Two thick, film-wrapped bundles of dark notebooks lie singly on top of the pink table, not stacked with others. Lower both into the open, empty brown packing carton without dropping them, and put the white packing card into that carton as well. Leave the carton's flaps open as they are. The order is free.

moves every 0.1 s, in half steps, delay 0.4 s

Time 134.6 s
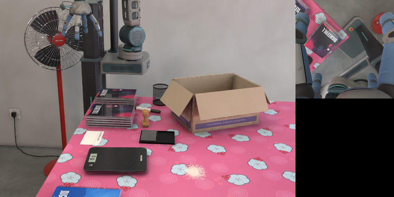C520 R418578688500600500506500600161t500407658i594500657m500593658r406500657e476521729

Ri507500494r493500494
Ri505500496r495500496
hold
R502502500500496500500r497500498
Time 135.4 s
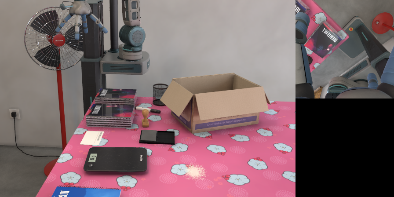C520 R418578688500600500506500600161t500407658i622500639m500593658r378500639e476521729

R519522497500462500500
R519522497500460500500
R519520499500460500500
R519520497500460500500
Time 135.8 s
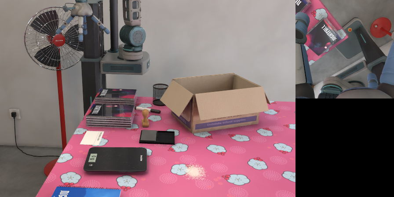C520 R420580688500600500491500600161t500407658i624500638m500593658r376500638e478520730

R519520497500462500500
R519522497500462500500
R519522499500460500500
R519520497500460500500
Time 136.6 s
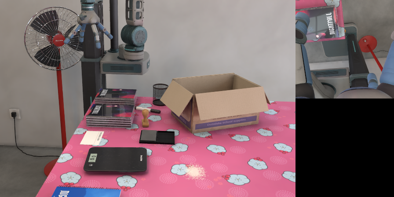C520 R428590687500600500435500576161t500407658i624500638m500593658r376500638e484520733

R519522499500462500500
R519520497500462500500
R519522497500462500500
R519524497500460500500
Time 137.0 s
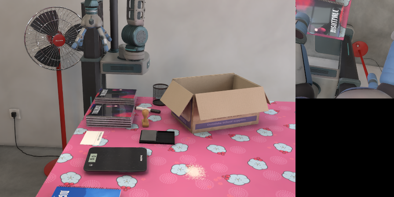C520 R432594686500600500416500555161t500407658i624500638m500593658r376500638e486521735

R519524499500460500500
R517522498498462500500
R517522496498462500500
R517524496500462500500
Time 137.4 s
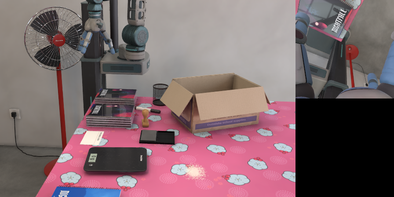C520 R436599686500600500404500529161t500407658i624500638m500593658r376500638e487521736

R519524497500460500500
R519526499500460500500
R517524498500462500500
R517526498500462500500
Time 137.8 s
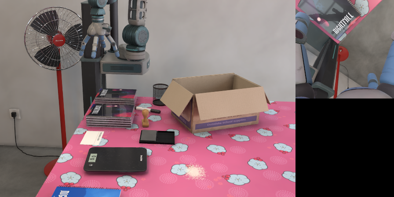C520 R440604685500600500400500501161t500407658i624500638m500593658r376500638e488521736

R517526498500462500500
R517526498500460500500
R519526499500460500500
R517526496500462500500
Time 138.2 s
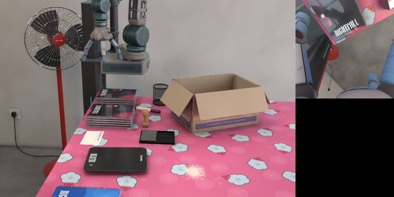C520 R444609684500600500404500472161t500407658i624500638m500593658r376500638e488521737

R517526496500462500500
R517528498500462500500
R517530498500460500500
R519532499500460500500
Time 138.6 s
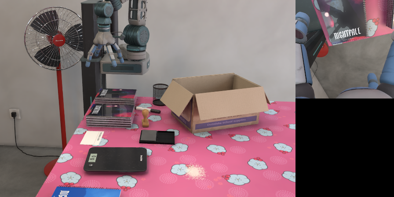C520 R447614684500600500414500449161t500407658i624500638m500593658r376500638e488521737

R519532497500462500500
R519534497500462500500e499494481
R519536497500462500500e504494474
R521538497500460500500e506498475
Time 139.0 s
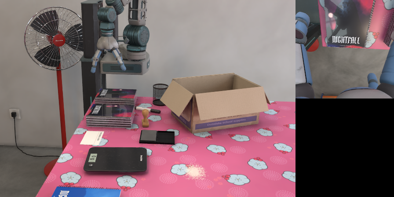C520 R451620684500600500432500427161t500407658i624500638m500593658r376500638e487521736

R521540497500460500500e506504475
R521544497500462500500e502504474
R523546498498464500500e501506471
R521542499500468500500e499508473
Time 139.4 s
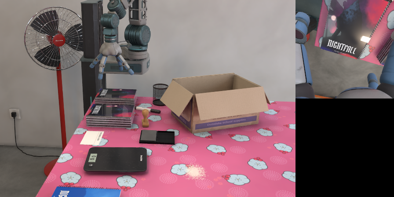C520 R455628683500600500458500409161t500407658i624500638m500593658r376500638e487520731

R517534498500474500500e497508479
R511524499500484500500e498506485
hold
hold
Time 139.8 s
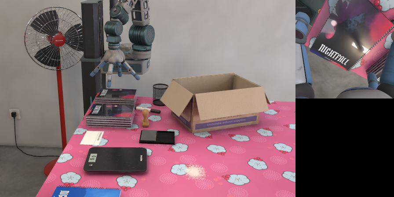C520 R459636682500600500482500402161t500407658i624500638m500593658r376500638e487521726

hold
R498518493
R497536487
R497544487e483520461
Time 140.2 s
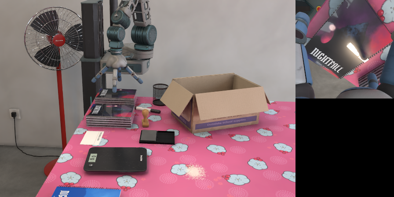C520 R462642682500600500495500400161t500407658i624500638m500593658r376500638e487522723

R498542491
R502538499
R500532498
R500520500
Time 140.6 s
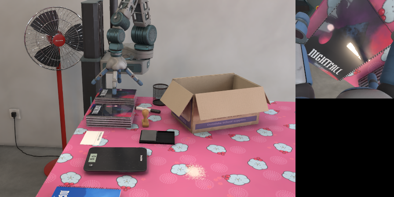C520 R461646680500600501494501400161t500407658i624500638m500593658r376500638e484524717

hold
hold
hold
Rt500506500m500494500
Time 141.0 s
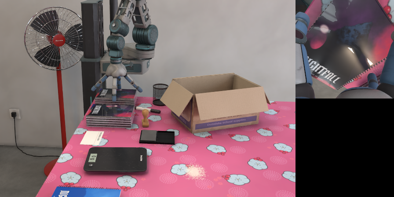C520 R461653680500600501494501400161t500407658i624500638m500593658r376500638e481527712

Rt500512500m500488500
Rt500512500
Rt500497500m500489499
Rt500505502m500494502
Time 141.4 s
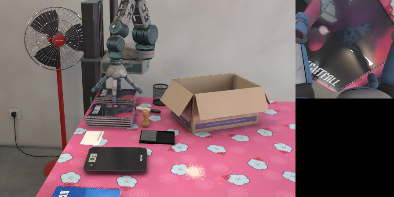C520 R461654680500600500494500400161t500408658i624500638m500592658r376500638e481527712

Rt500517504i497500503m500477505r504500504
Rt500532503i494500506m500463504r507500506
Rt500533503i493500506m500455502
Rt500530503i492500506r507500505
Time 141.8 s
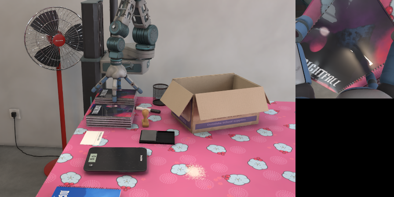C520 R461654680500600500494500400153t500411657i624500638m500583657r376500638e481527712

Ri493500506m500453502r507500505
Ri493500505m500454502r507500505
Ri493500505r507500505
Ri494500504r507500505
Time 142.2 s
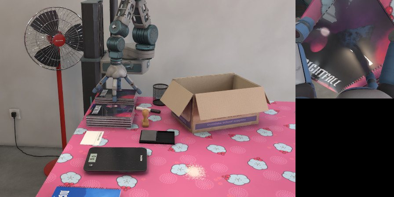C520 R461654680500600500494500400149t500416658i617500644m500584658r383500644e481527712

Ri494500504r507500505
hold
R500496500
R500494500r504500502
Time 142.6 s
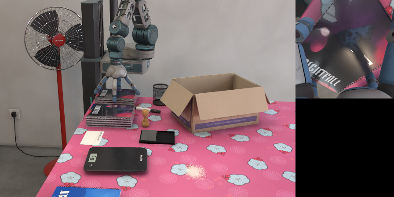C520 R461654680500600500494500400149t500416658i609500650m500584658r389500649e481527712

R498492500
R498490500
R498486500r507500504
R500482500
R500478500
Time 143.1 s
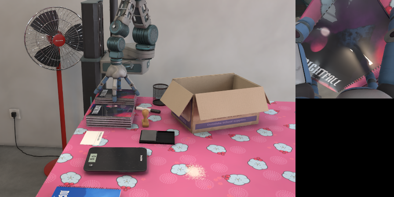C520 R461654680500600500494500400149t500416658i608500651m500584658r389500649e481527712

R500474500
R500460500
R500452502
R500448502
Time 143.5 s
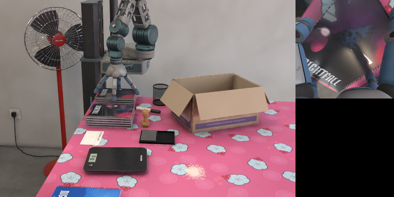C520 R461653680500600500494500400149t500417658i608500651m500584658r390500649e482527713

R502442500
R502430499
R509414496
R518400492500498500500
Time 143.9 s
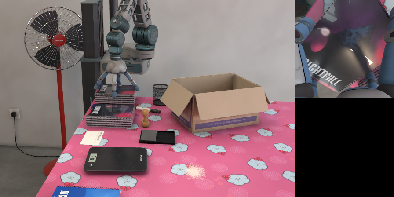C520 R461646680500600500494500400149t500416658i608500651m500584658r390500649e485524719

R535396484500494500500
R553400476500490500500
R570412468500486500500
R584426463500484500500
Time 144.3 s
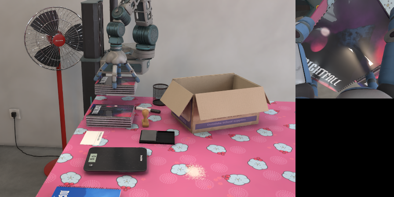C520 R462634679500600500494500400149t500417658i608500651m500584658r390500649e490521726

R593442459500484500500
R597454459500484500500
R600462457498484500500
R602466456496484499500
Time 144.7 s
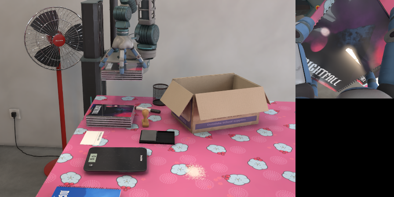C520 R474613674500600500502500400149t500417658i608500651m500584658r390500649e499520736

R602468456497484497500
R602470456497486497500
R602474456497488497500
R604478456494490499500
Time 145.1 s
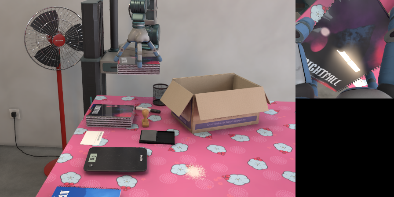C520 R495605665499600500513500401149t500417658i608500651m500584658r390500649e503520734

R604482456493490496500
R604486456493492496500
R602488456493492496500
R602490454493494496500
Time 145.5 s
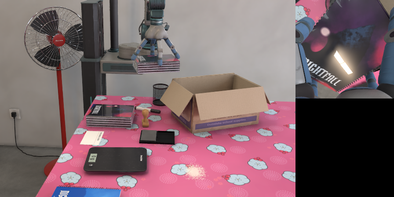C520 R517600656501600499522499403149t500417658i608500651m500584658r390500649e508523727

R602492454491494494500
R602492454491494494500
R602492456491494494500
R600492455491496494500
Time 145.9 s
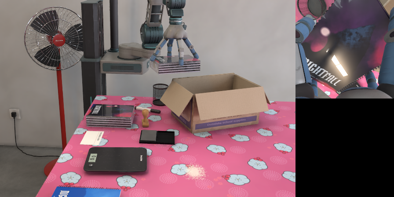C520 R539599647502600495528495404149t500417658i608500651m500584658r390500649e516527718

R591492457491496494500
R580490460493496494500
R564490469495496495500
R547490477495498495500
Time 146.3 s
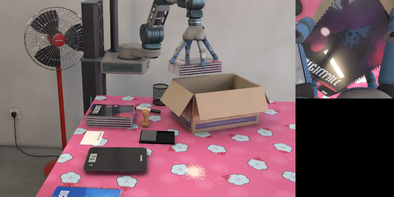C520 R558599639505600491531490405149t500416658i608500651m500584658r390500649e523533710

R527490484
R510490492497498497500
R499490498
hold
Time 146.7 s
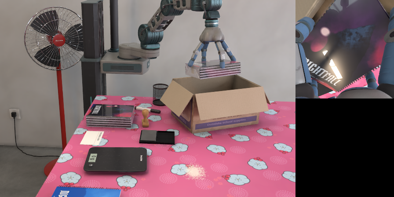C520 R577599631508599488533486407149t500416658i608500651m500584658r390500649e532548697

hold
R498512501502500500500
R500536502505500503500
R500558502507500506500t500528503m500453501r507500504
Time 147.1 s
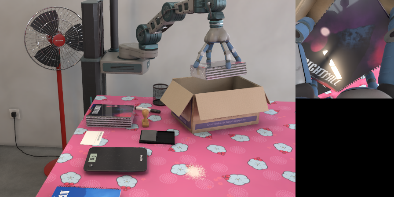C520 R580599629510599487534485407149t500416658i608500651m500584658r390500649e532550695

R501568502509500506500
R499580504508500508500
R498588500509500506500
R501590502509500506500
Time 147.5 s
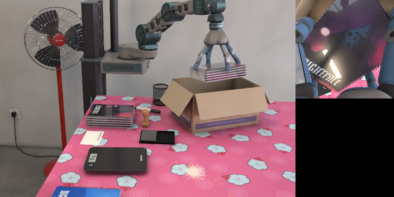C520 R579603629509599489534487407149t500416658i608500651m500584658r390500649e532551694

R500586502507500506500
R498580500
R500572502501500502500
R501558504
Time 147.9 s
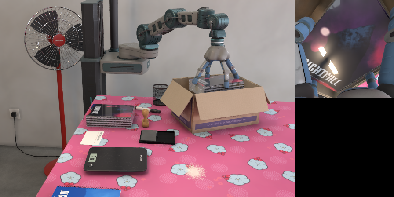C520 R580621629504600495535494406149t500416658i608500651m500584658r390500649e536559692

R500548502502500500500
R500534500
R498524500
R500518502
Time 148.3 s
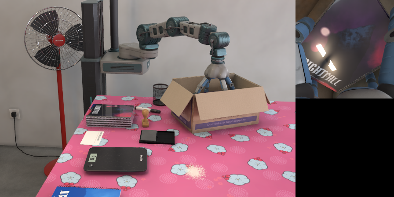C520 R580642630500600499535499406149t500416658i608500651m500584658r390500649e539570689

R500514502
R500504502
hold
hold
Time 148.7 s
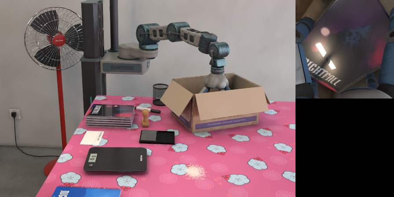C520 R580651630500600500535500406149t500416658i608500651m500584658r390500649e539575688

R500506502t500521503i498500501m500464503r505500503
Rt500507502i499500500m500488503r502500501
R498504501t500499500i499500500m500501500r501500500
Rt500497500m500503500r501500500
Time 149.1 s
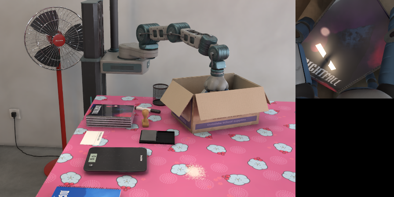C520 R580652630500600500535500406149t500416658i608500651m500584658r390500649e539575689

Rt500495500i501500500m500504500r501500501
Rt500494500i507500495m500507500r497500498
Rt500493500i509500493m500507500r490500493
Rt500496500i511500492m500504500r487500490
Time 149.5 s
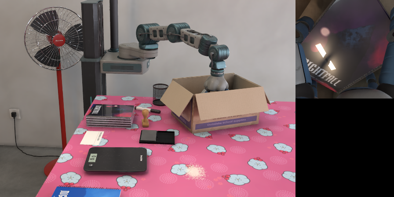C520 R580653630500600500535500406154t500414657i608500650m500587658r389500648e539575688

Ri507500494r491500493
Ri506500495r495500496
R500496500i504500496r498500498
R500472500
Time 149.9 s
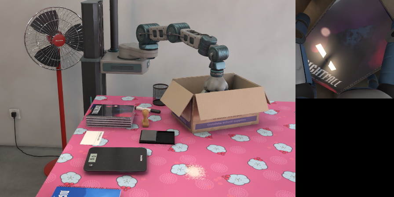C520 R580653630500600500535500406161t500407657i616500646m500594658r384500645e539575688

R500442500498500500500i502500498
R500410502497500497500
R501392502497500497500
R500384500495500497500
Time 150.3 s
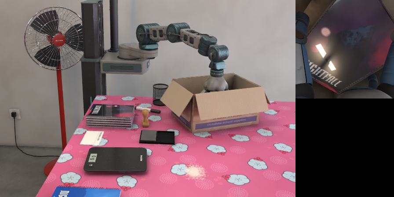C520 R580651630500600500535500406161t500406657i623500639m500594658r376500638e539574688

R498384500493500496500
R498382501491500494500
R493384502490500491500
R471396501489502493500
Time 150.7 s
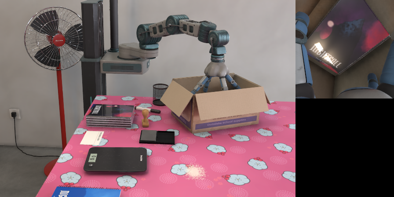C520 R580631630503600497535496406161t500406657i624500638m500594658r376500638e538563691

R445412498493504496500
R416444497498508500500
R393478491503510503500
R385500491507510504500e452472511
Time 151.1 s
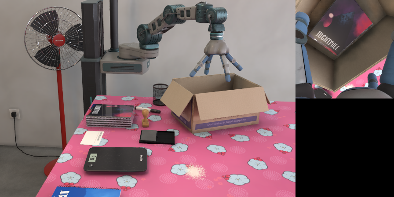C520 R579610630507599490534488407161t500406657i624500638m500594658r376500638e535554695

R385508491507510506500e457480506
R384510493507510506500e458484502
R382508493507510506500
R382508493509510504500
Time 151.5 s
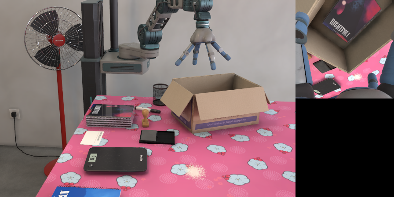C520 R560600628507599489529487405161t500406657i624500638m500594658r376500638e525541700

R384512493509510504500
R387518492507510504500
R388524492505510503500
R390534493505510503500
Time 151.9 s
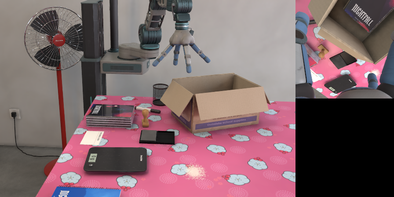C520 R533602627503600494522494403161t500406657i624500638m500594658r376500638e513537700

R390542493504510501500
R394548494502512500500
R398554495502512500500
R401560493501510502500
